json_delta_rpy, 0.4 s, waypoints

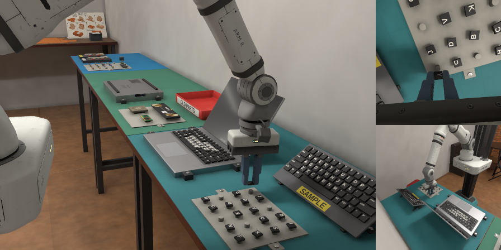R 618 88 839, -1 0 -100, -100 8 1, 15. Base. Camera 275 -680 1256, 22 92 -32, 97 -23 1

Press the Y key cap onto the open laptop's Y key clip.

{"arm": {"position": {"x": -2.5, "y": 39.5, "z": 9.5}, "rotation": {"roll": -0.2, "pitch": -0.1, "yaw": -28.2}, "grip": 0.10}, "base": {"forward": 0.2, "left": 0.0, "turn_left": 0.0}}
